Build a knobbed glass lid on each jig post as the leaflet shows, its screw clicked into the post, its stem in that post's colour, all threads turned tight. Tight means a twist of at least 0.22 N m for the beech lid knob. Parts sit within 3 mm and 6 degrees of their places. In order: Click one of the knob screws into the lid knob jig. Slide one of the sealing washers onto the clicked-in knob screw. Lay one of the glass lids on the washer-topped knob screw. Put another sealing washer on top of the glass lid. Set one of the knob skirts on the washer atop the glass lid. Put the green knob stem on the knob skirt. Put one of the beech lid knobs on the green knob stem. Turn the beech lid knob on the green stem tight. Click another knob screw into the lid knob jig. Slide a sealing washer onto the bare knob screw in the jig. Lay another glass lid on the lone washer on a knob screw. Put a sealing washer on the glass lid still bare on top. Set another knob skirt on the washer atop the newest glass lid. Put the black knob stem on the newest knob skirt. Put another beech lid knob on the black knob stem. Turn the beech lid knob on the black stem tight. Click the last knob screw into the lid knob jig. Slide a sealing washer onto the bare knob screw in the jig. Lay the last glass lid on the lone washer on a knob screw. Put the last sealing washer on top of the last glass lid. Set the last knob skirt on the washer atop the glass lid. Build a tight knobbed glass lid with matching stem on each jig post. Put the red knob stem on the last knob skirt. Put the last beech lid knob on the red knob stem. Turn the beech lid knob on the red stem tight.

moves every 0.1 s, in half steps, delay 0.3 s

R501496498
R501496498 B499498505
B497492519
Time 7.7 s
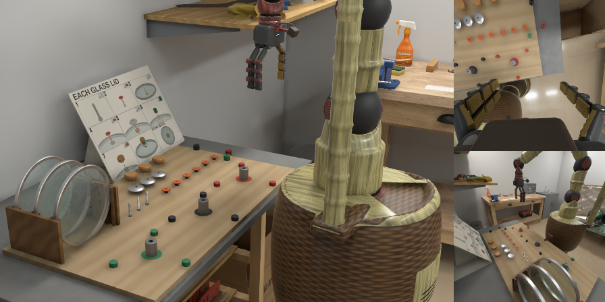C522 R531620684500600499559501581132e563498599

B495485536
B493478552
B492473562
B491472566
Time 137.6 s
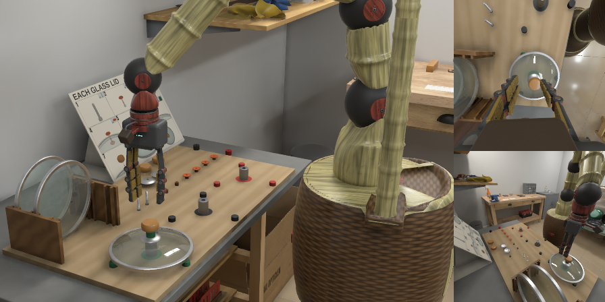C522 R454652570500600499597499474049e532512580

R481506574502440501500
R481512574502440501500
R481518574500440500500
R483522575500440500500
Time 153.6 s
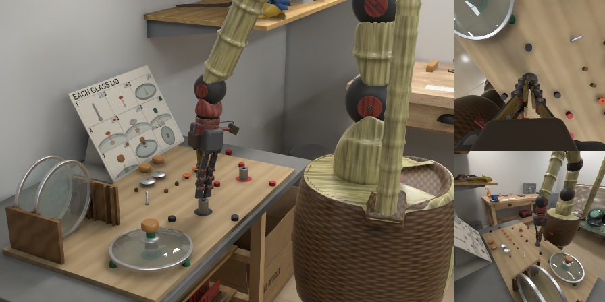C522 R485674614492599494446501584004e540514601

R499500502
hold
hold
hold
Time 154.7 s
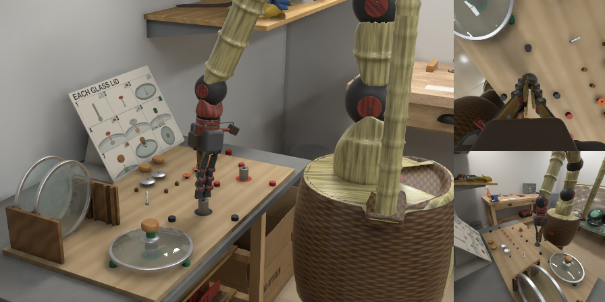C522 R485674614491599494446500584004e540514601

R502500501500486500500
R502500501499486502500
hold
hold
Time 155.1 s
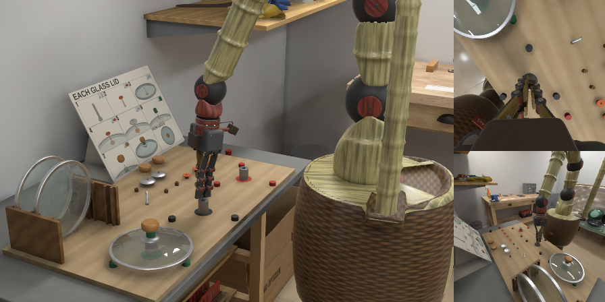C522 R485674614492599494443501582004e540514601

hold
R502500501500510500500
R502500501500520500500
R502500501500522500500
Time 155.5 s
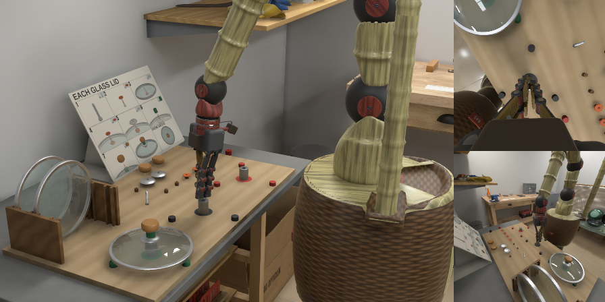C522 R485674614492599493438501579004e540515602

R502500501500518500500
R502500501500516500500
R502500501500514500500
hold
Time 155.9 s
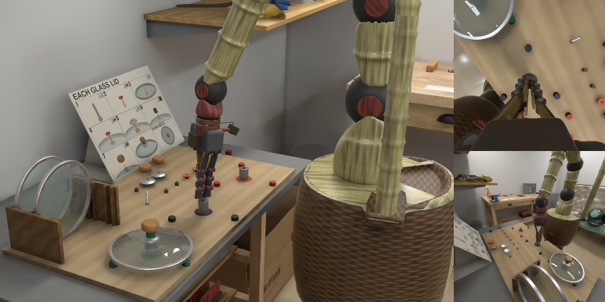C522 R485674614491599494449501586004e540514601

hold
hold
R504500501500506500500
R504500501500512500500
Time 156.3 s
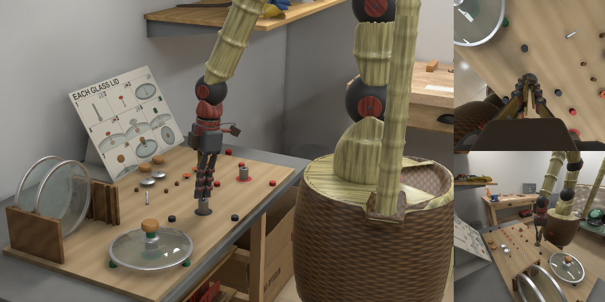C522 R485674614491599495455500589004e540514601

R504498501500516500500
R504498501500516500500
R504498501500514500500
R504498501500512500500
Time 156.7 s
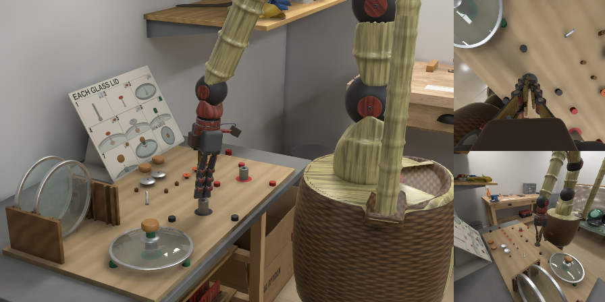C522 R485675614490599496460500592004e540514601

R504498501500510500500
R504498501500508500500
R504498501498506499500
hold
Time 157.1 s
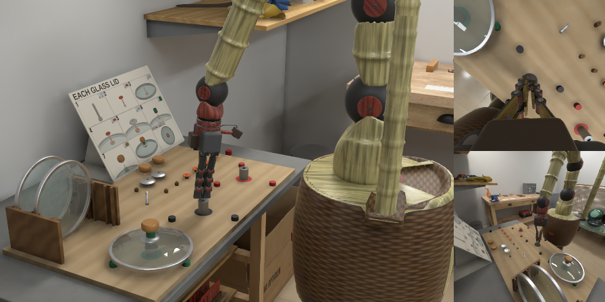C522 R485675614490599497469500595004e540514601

hold
R504500501
R504504501
R504506501
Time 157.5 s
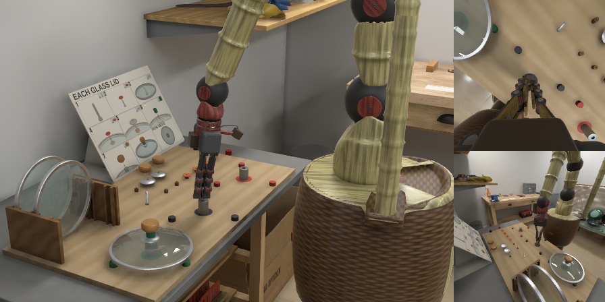C522 R485675614490599497473501596004e540514601

R504510501
hold
hold
R504500501
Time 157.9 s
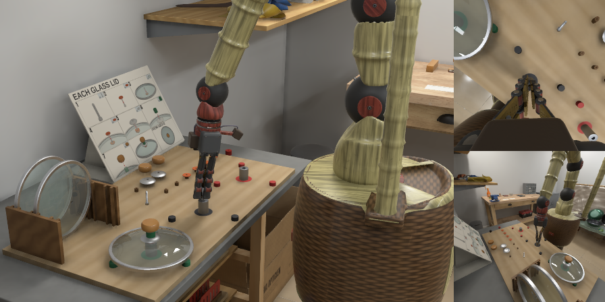C522 R485675614490599497473500596004e539514601

R504494501
hold
R504492501
hold
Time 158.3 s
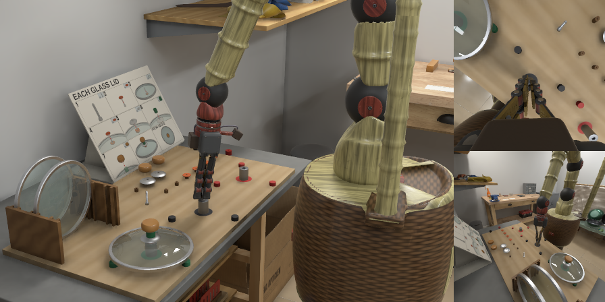C522 R485675614490599497473501596004e539514601

hold
R504492501500500500512
hold
hold
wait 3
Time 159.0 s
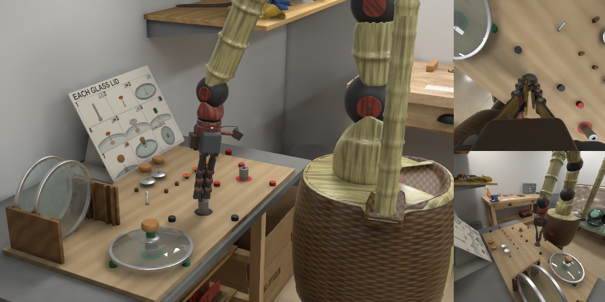C522 R485675614490599497473500596004e540514601

hold
hold
hold
hold
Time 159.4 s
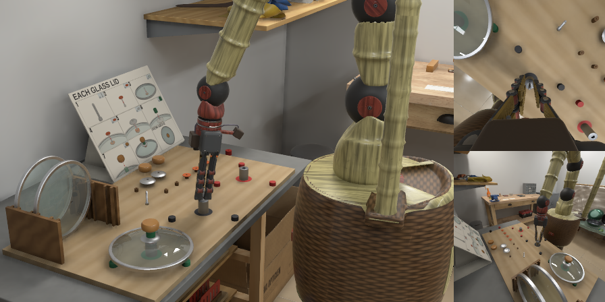C522 R485674614490599497473501596018e540513601

R502478501
R501456503
R500430513500504500500
R498418527501510498520
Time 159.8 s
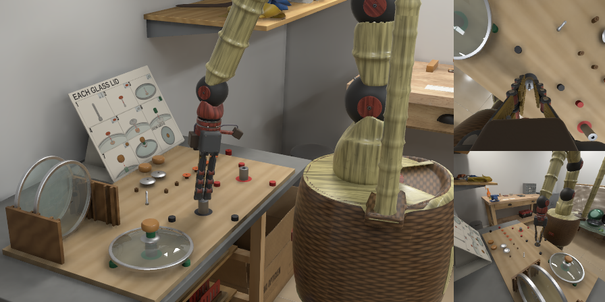C522 R485675614490599497473501596018e540514601

R489424552501520498500
R484444571500528496500
R479474592500534494500
R476498606501540492500
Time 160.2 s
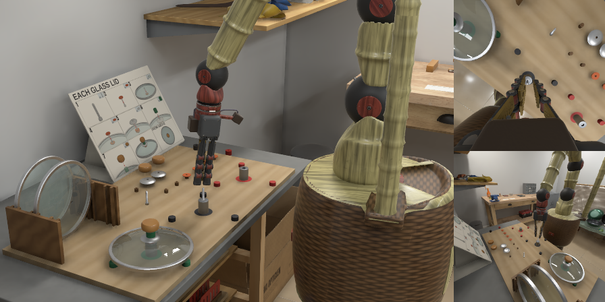C522 R484662617490599497476500597018e548507599

R477520609501542492500
R478534605500540494500
R479544601501538496500
R481550597501538496500
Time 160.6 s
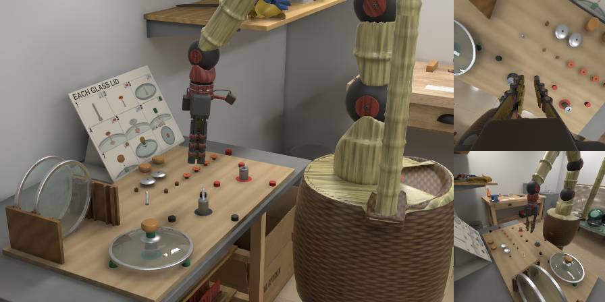C522 R479656637494600499503501600031e544509608

R482556589501536496500
R482558577501530496500
R486554561501524496500
R491548546501518498500
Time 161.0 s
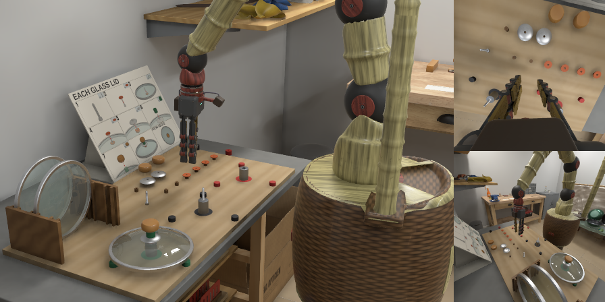C522 R474666658498600499530502595038e533519622

R497536525502510501500
R501526509502506501500
R502512501
hold
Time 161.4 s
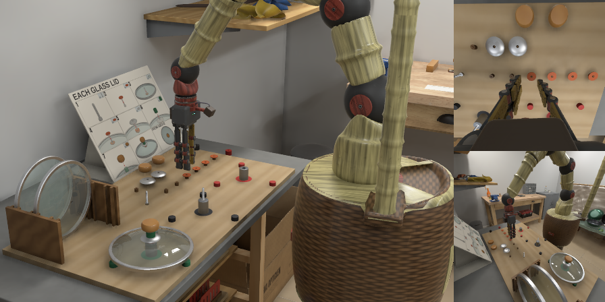C522 R471676669501600498544501590038e527527629

hold
hold
hold
hold
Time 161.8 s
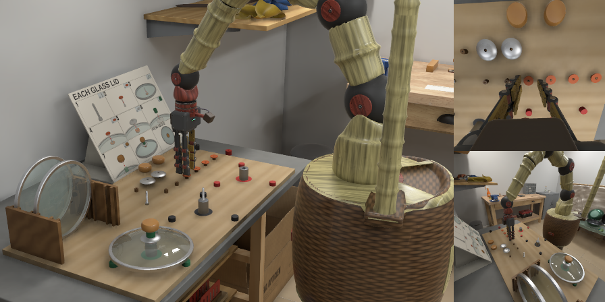C522 R471680671501600499547501588038e525530631

R499496497
R500498496
R500498496
hold
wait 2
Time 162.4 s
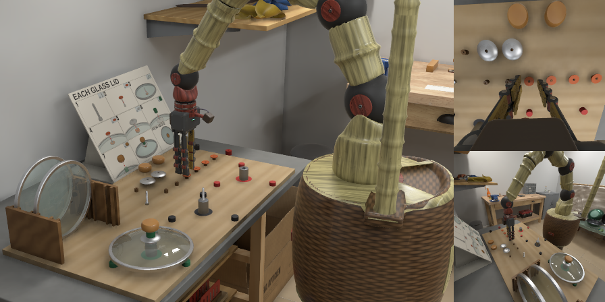C522 R471680670501600499547501589038e525530631

R502506501
R502514501
R503518499
R501512498
hold
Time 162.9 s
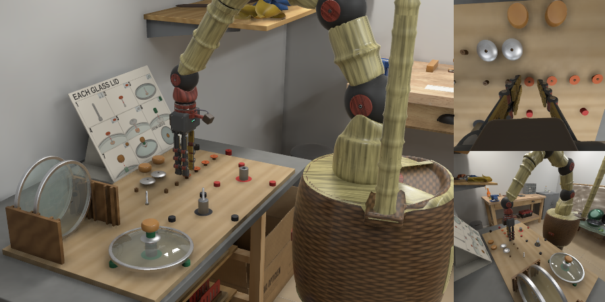C522 R471681670501600499547501589038e525530631

hold
R501496498500500500481
hold
hold
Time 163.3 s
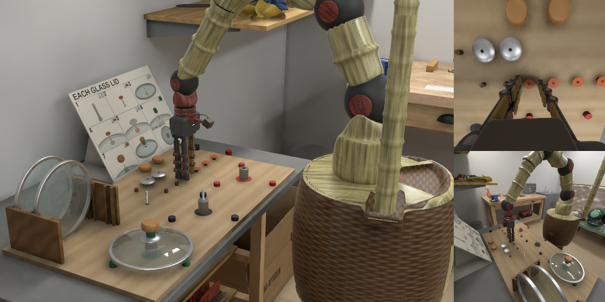C522 R471684670501600499547501589038e524532632

R503498499
hold
hold
hold
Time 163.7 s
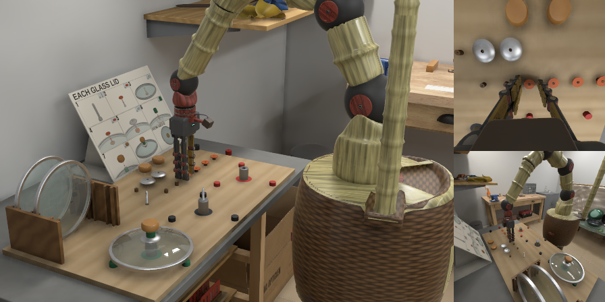C522 R471684670501600499547501589037e524532632

hold
hold
R501496498502500501494
hold
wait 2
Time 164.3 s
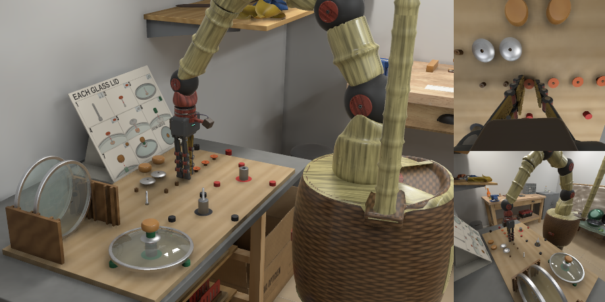C522 R471684670501600499547501589024e524532632

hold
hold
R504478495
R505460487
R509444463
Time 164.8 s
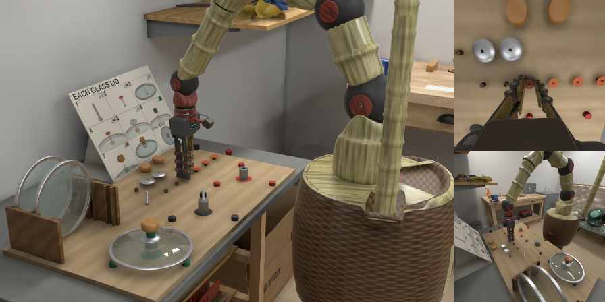C522 R471684670501600500547500589023e524532632

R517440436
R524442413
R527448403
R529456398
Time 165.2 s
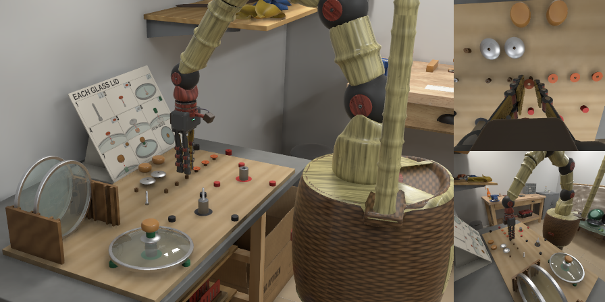C522 R472678667500600500547500588024e527527628

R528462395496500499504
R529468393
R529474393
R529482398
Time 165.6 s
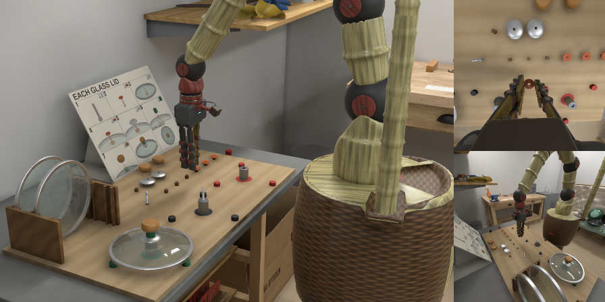C522 R477667648500600501547499588024e535516615

R528492408
R523506427
R515520448
R510526474
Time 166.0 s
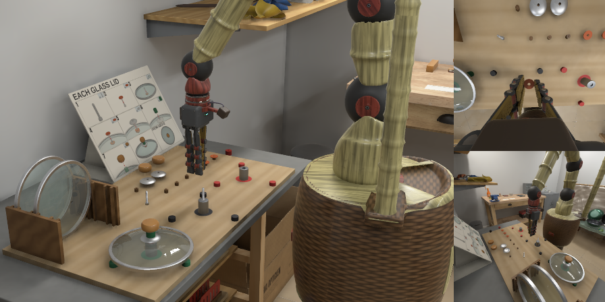C522 R483662626500600500547499588023e542509603

R503522493
R502512501
hold
hold
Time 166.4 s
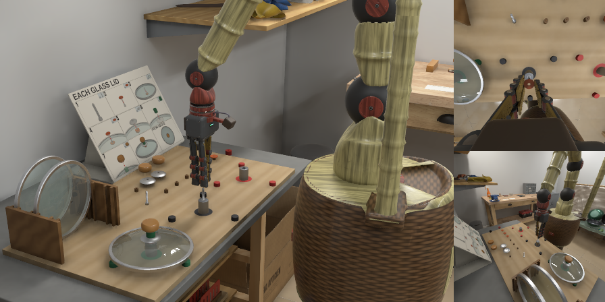C522 R486665615501600500547500588023e542509598

hold
hold
hold
R503498503
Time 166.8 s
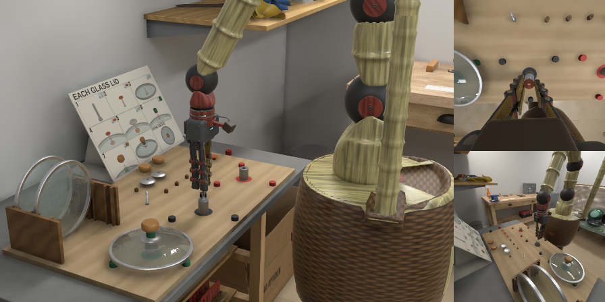C522 R486667615501600499547500588023e541510599

R502498505
hold
hold
hold
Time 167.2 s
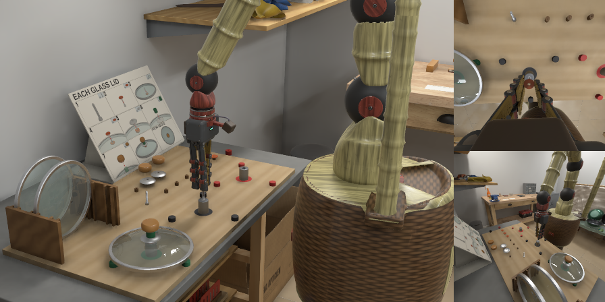C522 R486667615501600499547500588023e541510599

R502502501
R502506501
R502508501
R502506501
R504504501
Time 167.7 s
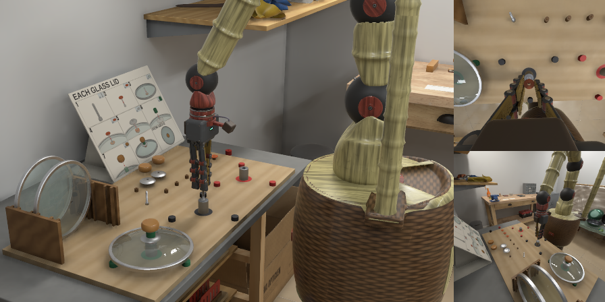C522 R486668615501600499547500588023e541511599

hold
hold
R502496501
hold
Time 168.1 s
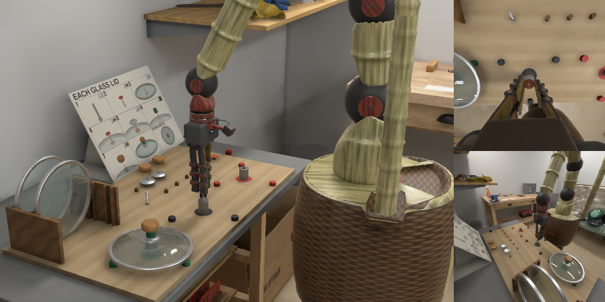C522 R486670615501600499547500588023e539512599

hold
R502506501
R502518501
R504526501
R504526501
R504520501
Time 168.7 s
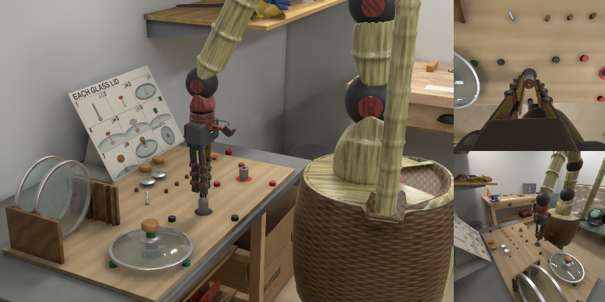C522 R486671615501600499547500588023e538513600

R502512501502500501511
R502504501
R502498501499500502500
hold
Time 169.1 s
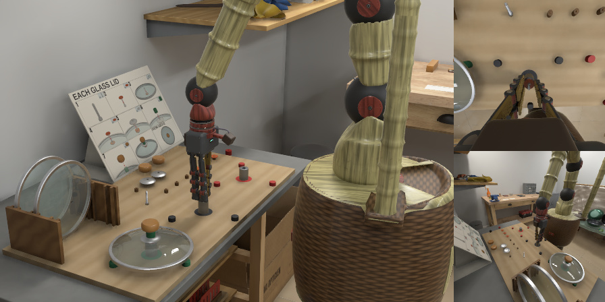C522 R486676615501600499547500588023e535515601

hold
hold
hold
hold
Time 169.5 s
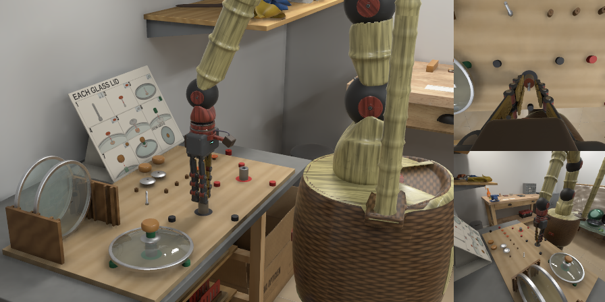C522 R486677615500600499547500588029e535515601

R502480501
R498460499500502500495
R483438494500510500500
R467428486500520500500
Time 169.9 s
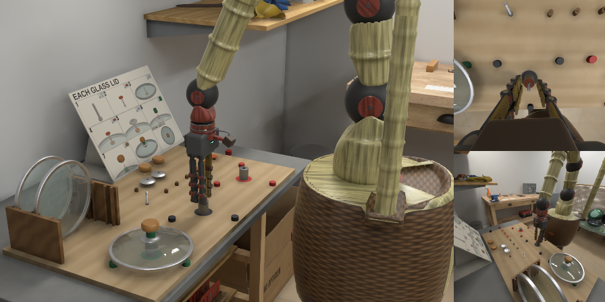C522 R486677615501600499547500588035e535515601

R444422477500530500500
R432426470498538499500
R422430469498542499500
R420436468500544500500
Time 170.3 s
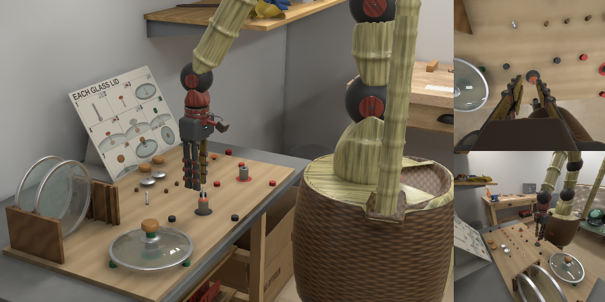C522 R481664613500600500555500583030e540510598

R418440467500546500500
R417444465497546501500
R414448466497546501500
R414450466499548502500
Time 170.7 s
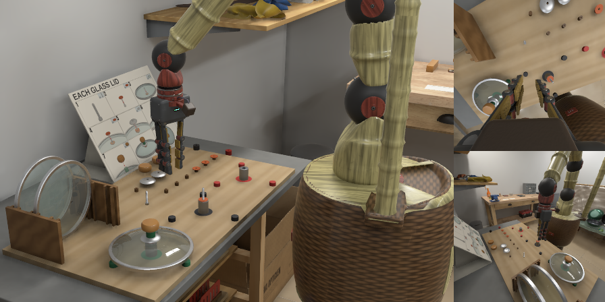C522 R462649605501600500581499559030e538508593

R413452464499548502500
R411454463499550502500
R410458462499550502500
R410462462499550502500
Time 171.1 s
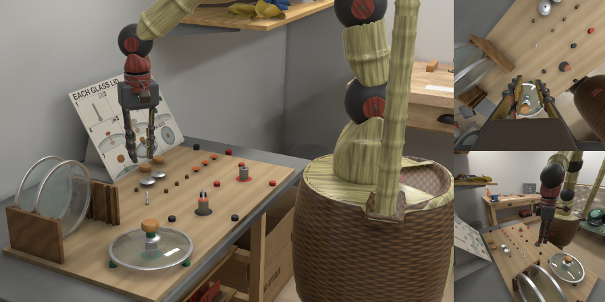C522 R443639597501600500596499528030e530510590

R410466462499550502500
R409470464499552502500
R413478465499550502500
R418488467499544502500
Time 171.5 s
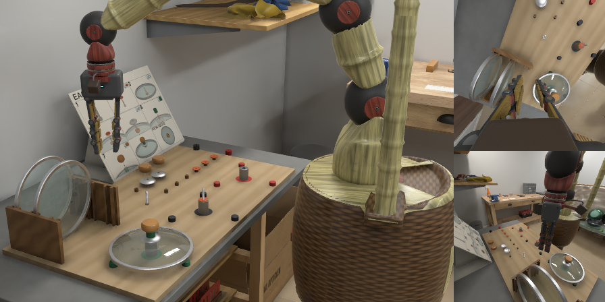C522 R426632590501600500600499496030e522515588

R436502472499536502500
R455514479499528502500
R476520491499516504500
R492518499
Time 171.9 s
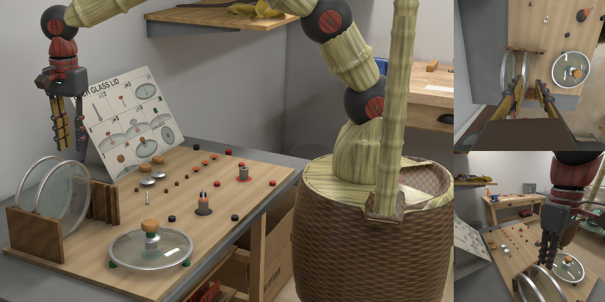C522 R407629582501600500593499463030e509524585

hold
R506500502500500500500
hold
hold
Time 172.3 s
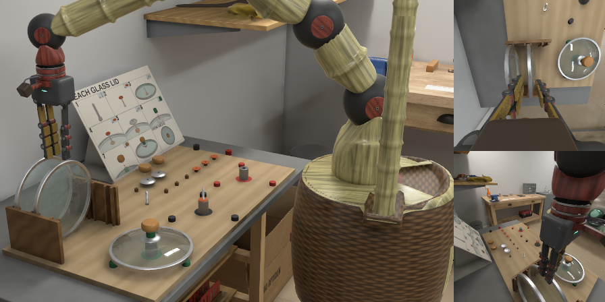C522 R402633580500600500589500454030e503530583

R502512501
R504526501
R504530501
R504518501
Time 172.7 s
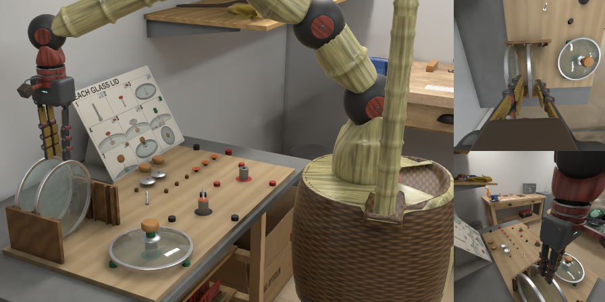C522 R402633580500600500589499454030e503530583

R504506501
hold
R504496501
R504498501499500502471
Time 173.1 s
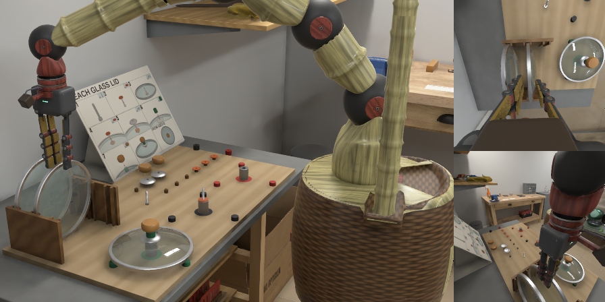C522 R402639580501600500589499454030e501532583

hold
R502496501500500500500
hold
hold
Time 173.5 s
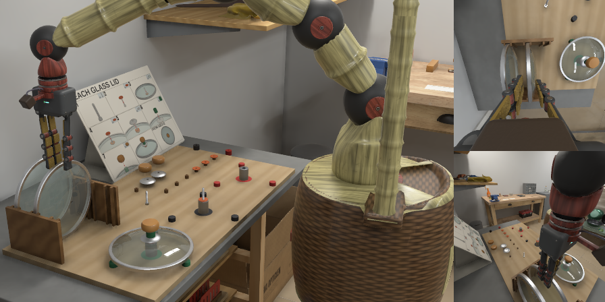C522 R402639580500600499589500454030e502532583

hold
hold
hold
hold
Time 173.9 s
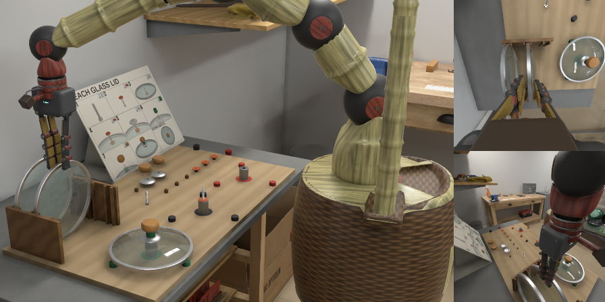C522 R402639580500600500589499454017e501532583

hold
hold
hold
hold
